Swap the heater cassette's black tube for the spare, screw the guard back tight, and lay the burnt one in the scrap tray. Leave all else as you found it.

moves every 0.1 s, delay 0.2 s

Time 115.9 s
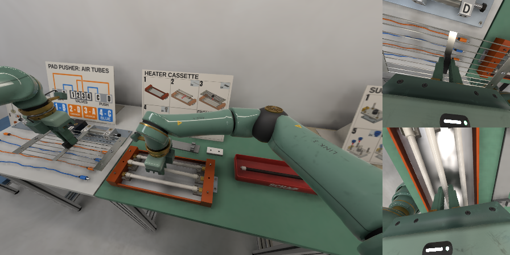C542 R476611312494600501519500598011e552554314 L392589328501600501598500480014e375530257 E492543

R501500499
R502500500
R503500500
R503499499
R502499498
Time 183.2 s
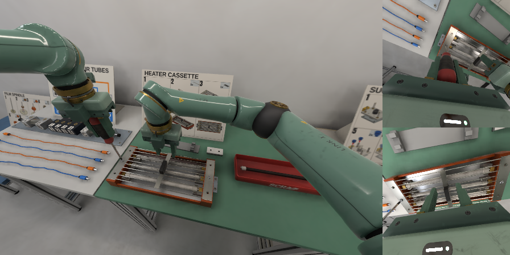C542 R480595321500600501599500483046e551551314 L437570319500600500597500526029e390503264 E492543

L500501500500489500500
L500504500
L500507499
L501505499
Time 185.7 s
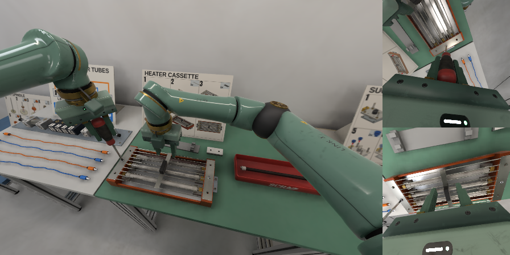C542 R480595321500600501599500483046e551551314 L438572319499600500409499458029e385532272 E492543

L500503500500559499500
L500503500500558500500e501514502
L500503500500558500500e499508500
L500502500500552499500e499503499
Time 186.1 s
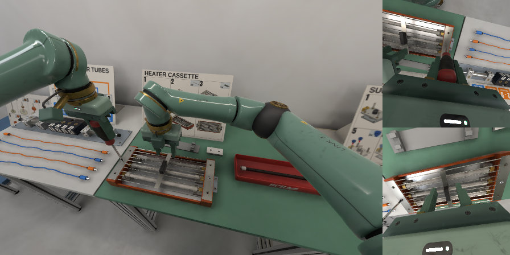C542 R480595321500600501599500483046e551551314 L437572319500600499410500543029e385538273 E492543

L500498500500522499500
L500494499500487500500e498486497
L501494499501461500500e498479496
L501496499501448500500e498480495
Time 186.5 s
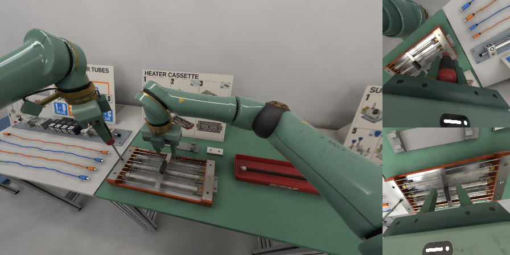C542 R480595321500600501599500483046e552551314 L437571319500600500440500580029e385536273 E492543

L500498499500443500500
L499499500500442500500
L500499500500440500500
L500499499501440500500
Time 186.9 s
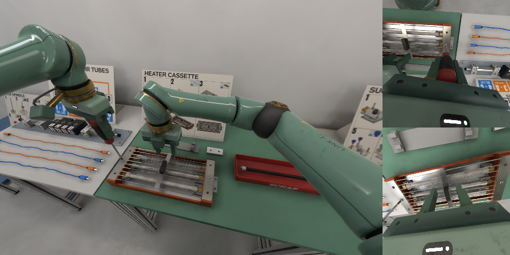C542 R480595321500600501599500483046e551551314 L437570319500600500400500504029e384528271 E492543

L500499499501441500500
L500499499500442500500
L500499499500442500500
L500499499500441500500
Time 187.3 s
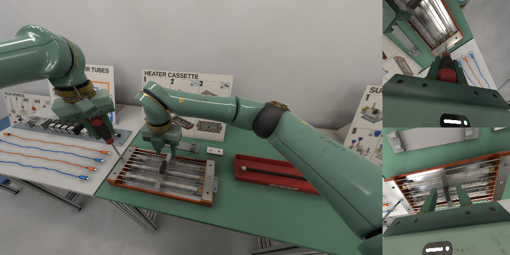C542 R480595321500600501599500483046e551551314 L437571319500600500435500424029e385521269 E492543

L500499499500441500500
L500499499500441500500
L501499499500441500500
L501499499500442500500
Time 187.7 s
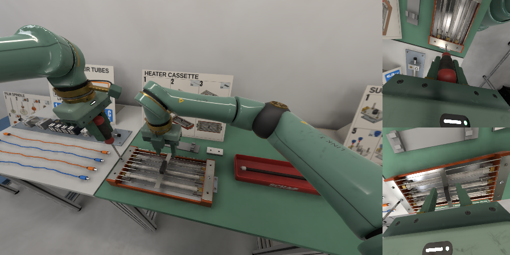C542 R480595321500600501599500483046e551551314 L437571319500600500508500400029e386514267 E492543

L500498500500441500500
L500498500500440499500
L501499499500440499500
L500499499500441500500e505489497
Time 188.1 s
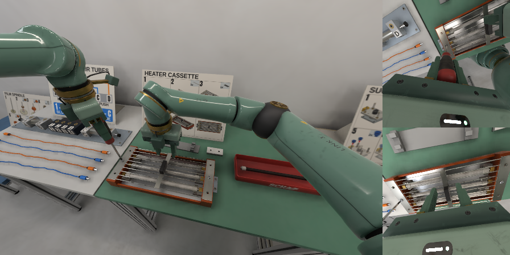C542 R480595321500600501599500483046e551551314 L437570319500600500583500444029e389506265 E492543

L500499499500441500500e503496500
L500499500500446500500e501499500
L500500500500466500500
L501501499500488500500
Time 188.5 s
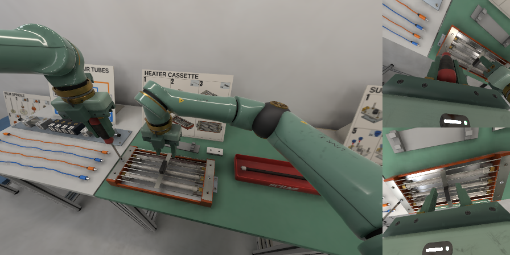C542 R480595321500600501599500483046e551551314 L437570319500600500593500537029e390503264 E492543

L501504499500498500500
L500507499
L500505499
L500503499
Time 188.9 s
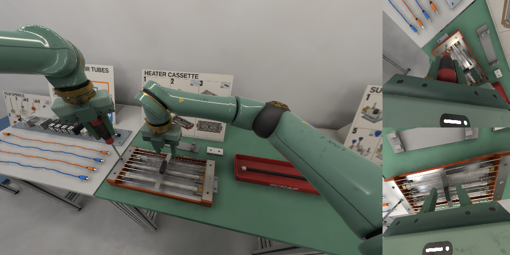C542 R480595320500600501599500483046e551551314 L437571319500600500588500548029e390503265 E492543

hold
hold
L500503499500524500500
L500503499500548500500
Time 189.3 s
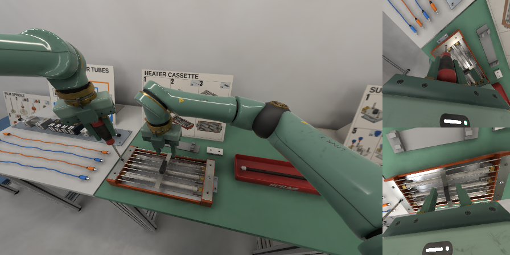C542 R480595321500600501599500483046e551551314 L437572319500600500588500548029e390503265 E492543

L499503500499557500500
L499503500499559500500
L500503499500559500500
L500503499500558500500
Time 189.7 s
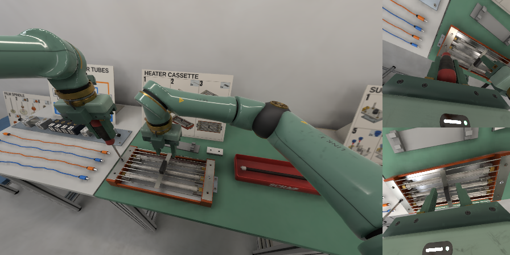C542 R480595320500600501599500483046e551551314 L437572319500600500598500482029e387510266 E492543

L499503500500558500500
L499503500500559500500
L500503500500558500500
L500503500500558500500
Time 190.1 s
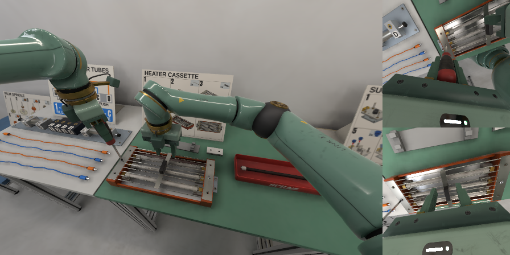C542 R480595321500600501599501483046e551551314 L437572319500600500540500408029e385518268 E492543

L500503500500559500500
L499503500500558500500
L499503500500558499500
L500503500500558499500
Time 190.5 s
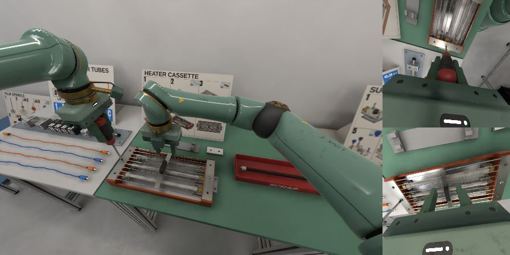C542 R480595321500600501599500483046e551551314 L438572319500600500466499406029e384525270 E492543

L500503500501558500500
L500503500501559500500
L500503500500558499500
L500503500500558499500
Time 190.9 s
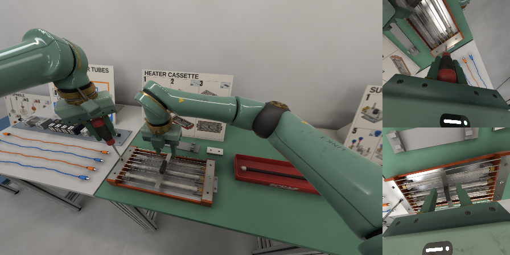C542 R480595321500600501599501483046e551551314 L437572319499600500406499465029e385532272 E492543

L500503500500558499500
L500503500500558499500e501515502
L500503499500558499500e500508500
L500502499500553499500
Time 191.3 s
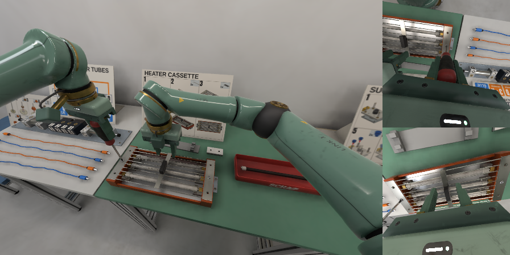C542 R480595321500600501599500483046e551551314 L437572319500600500413500549029e385538273 E492543

L500498500500522500500
L500494500500487500500
L500493499500461500500
L500496499501447500500
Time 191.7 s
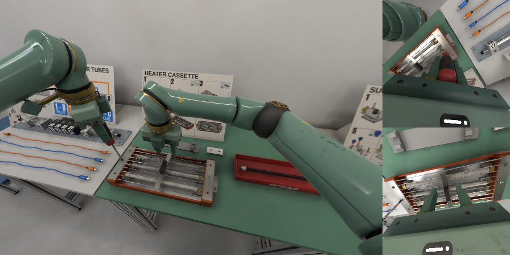C542 R480595320500600501599500483046e551551314 L437571319500600500442500581029e386538273 E492543

L500498500501443500500
L500499499501441500500
L500499499500440500500
L500499499500441500500
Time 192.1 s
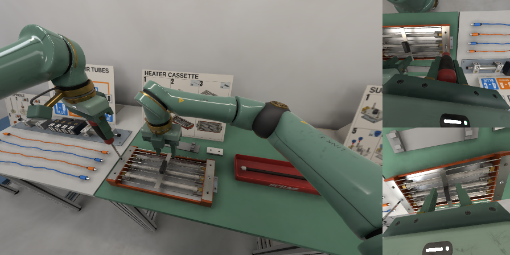C542 R480595321500600501599500483046e551551314 L437570319500600500402500522029e384530271 E492543

L500499500500441500500
L500499500501441500500
L500499499501441500500
L500499498500441500500
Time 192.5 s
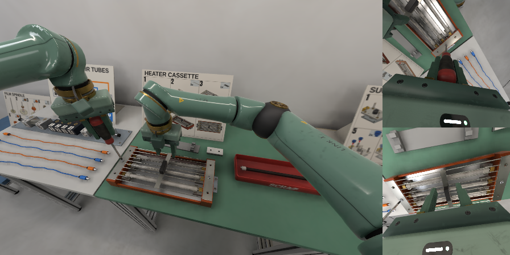C542 R480595321500600501599500483046e551551314 L437570319500600500430500429029e385523269 E492543

L500499499500441500500
L501499500500441500500
L501499499500442500500
L500498499500441500500
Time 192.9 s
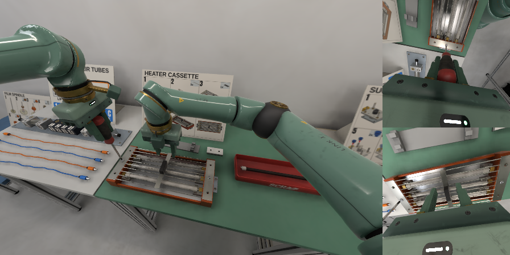C542 R480595321500600501599500483046e551551314 L437570319500600500501500400029e386515267 E492543

L500498499500441499500
L500499499500442499500
L500499499500442500500
L501499500500441500500
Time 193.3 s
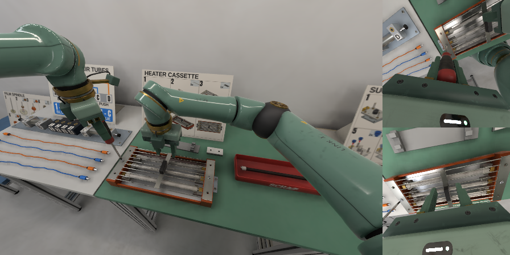C542 R480595321500600501599500483046e551551314 L437570319500600500579500438029e388508265 E492543

L501499500500441500500e506488498
L500499499500444500500e503495499
L500500499500466500500
L500501499
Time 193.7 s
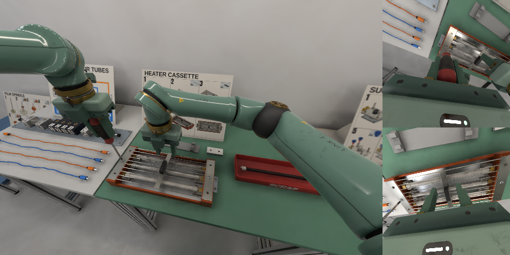C542 R480595321500600501599500483046e551551314 L437570319500600500598500522029e390503264 E492543

L500504499
L500507499500500500500
L500505500
hold
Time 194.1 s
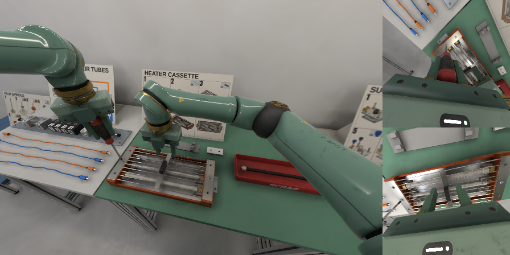C542 R480595320500600501599500483046e551551314 L437572319500600500591500541029e390503265 E492543

L500503499
hold
L500503499500504500500
L500503500500524500500
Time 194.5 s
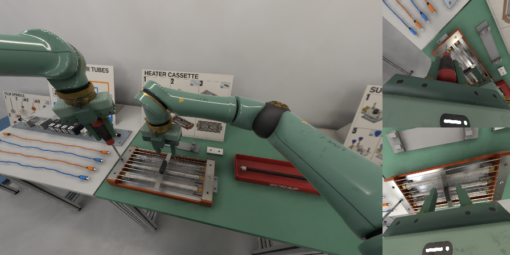C542 R480595321500600501599500483046e551551314 L437572319500600501591500541029e390503265 E492543

L500503500499546500500
L500503500499556500500
L500503499500558500500
L499503499500558499500
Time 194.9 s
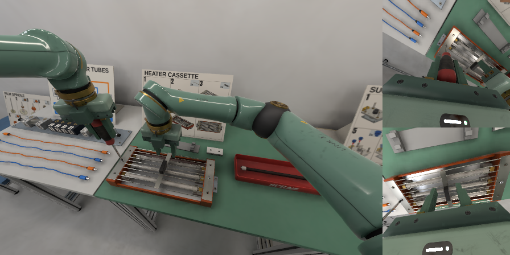C542 R480595320500600501599500483046e551551314 L437572319500600500600500497029e388508266 E492543

L499503500500558500500
L500503500500558500500
L500503500500559500500
L500503500500558500500
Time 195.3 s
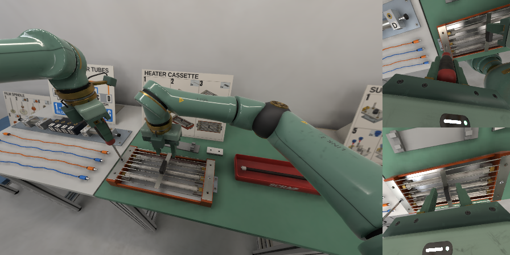C542 R480595320500600501599500483046e551551314 L437572319500600500562500422029e385516268 E492543

L500503500500559500500
L500503500500558500500
L499503500500558499500
L499503500500559499500
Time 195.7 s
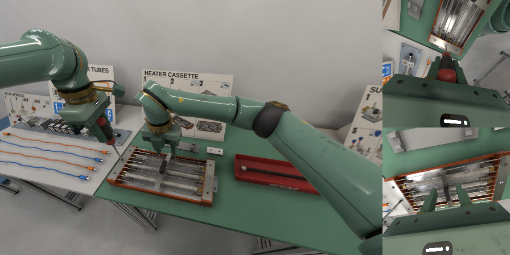C542 R480595320500600501599500483046e551551314 L438572319499600500480499402029e385523270 E492543

L500503500500559499500
L500503499501558500500
L500503499501558500500
L500503500500558499500
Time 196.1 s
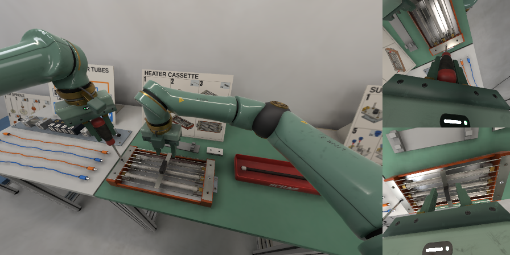C542 R480595320500600501599500483046e551551314 L437572319500600500407500462029e384531271 E492543

L500503500499559500500
L500503500500558500500
L500503500500558499500e501514502
L500503500500559499500e500509500
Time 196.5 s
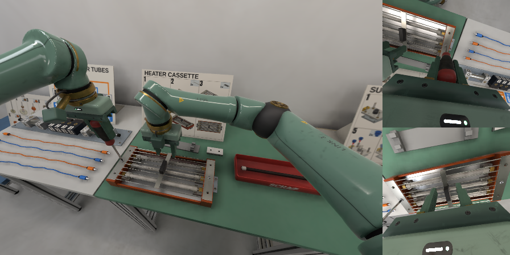C542 R480595320500600501599501483046e551551314 L437572319499600500411499546029e385538273 E492543

L500502500500552499500e500506500
L500498500500522500500
L500493500500487500500
L500493499500461500500
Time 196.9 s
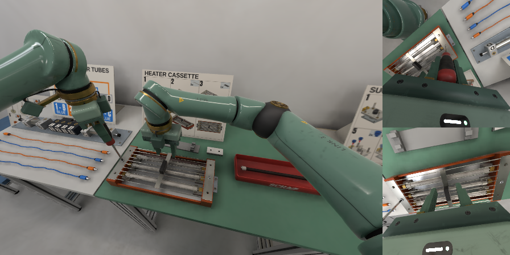C542 R480595320500600501599500483046e551551314 L437572319500600500457500590029e385539273 E492543

L500496498501447500500
L500498499501442500500
L500499500500441500500
L500499500500442500500
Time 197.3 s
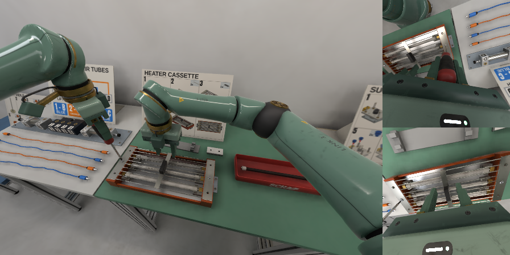C542 R480595320500600501599500483046e551551314 L437570319500600500413500549029e384531271 E492543

L500499499501441500500
L500499499501441500500
L500499499500441500500
L500499499500441500500e502487497
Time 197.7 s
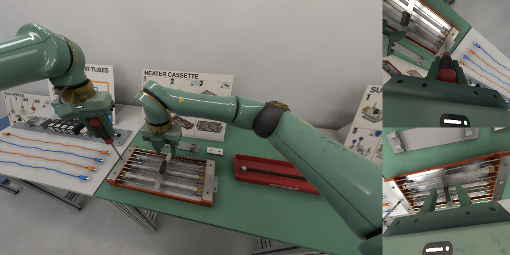C542 R480595320500600501599500483046e551551314 L437570319500600501412500452029e384524269 E492543

L501499499500441500500
L500499499500442500500
L500499500500441500500
L501499500500440500500
